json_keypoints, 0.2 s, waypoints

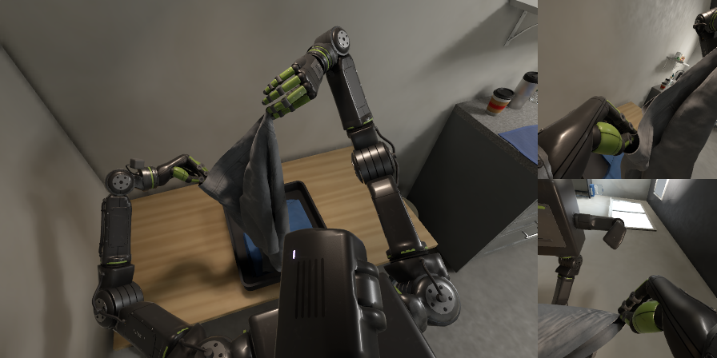R 416 -14 676, -9 89 -45, -92 10 39, 0, tips 14 44 123, 22 50 125, 5 50 126, -12 47 122, -27 48 109. L 507 165 431, -35 -77 -53, -86 49 -14, 0, tips 12 -43 123, 21 -48 125, 4 -51 127, -12 -47 122, -27 -49 109. Base. Camera -65 127 1029, 64 -16 -75, -29 -96 -4
{"right": {"points": [426.5, -120.8, 729.9, 425.0, -15.1, 672.1, 406.7, -13.0, 679.9], "thumb": [14.5, 43.9, 123.4], "index": [21.8, 49.7, 125.5], "middle": [5.3, 50.0, 125.6], "ring": [-12.5, 46.7, 122.0], "little": [-27.2, 48.4, 109.3]}, "left": {"points": [549.9, 257.1, 494.4, 498.8, 169.5, 429.5, 516.0, 159.6, 432.4], "thumb": [11.9, -42.6, 123.5], "index": [21.3, -47.9, 124.9], "middle": [4.2, -51.0, 126.7], "ring": [-12.4, -47.4, 122.1], "little": [-27.2, -48.7, 109.1]}, "base": [0.0, 0.0, 0.000]}

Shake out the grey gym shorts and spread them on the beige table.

{"right": {"points": [420.9, -131.2, 729.1, 427.3, -26.8, 669.5, 408.1, -24.6, 674.7], "thumb": [21.7, 84.2, 97.6], "index": [17.7, 23.5, 110.7], "middle": [4.8, 37.7, 118.5], "ring": [-12.5, 47.5, 122.0], "little": [-27.1, 48.4, 109.3]}, "left": {"points": [539.9, 265.7, 512.8, 497.3, 178.8, 441.2, 514.8, 169.7, 444.6], "thumb": [22.1, -83.9, 96.3], "index": [17.7, -23.7, 110.4], "middle": [5.2, -34.3, 117.1], "ring": [-12.4, -48.2, 122.0], "little": [-27.1, -48.6, 109.1]}}
